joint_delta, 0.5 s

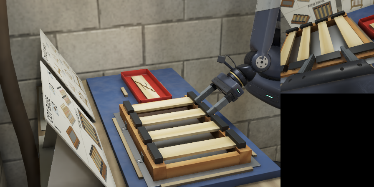R joints -33 41 121 51 -41 162, 484 136 92, 80 -10 -59, -12 -99 0, 88. Torso joints 471. Base. Camera 1081 1092 617, -33 -86 -39, -93 38 -4

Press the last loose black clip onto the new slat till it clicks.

R482399520597531392500 B500500500
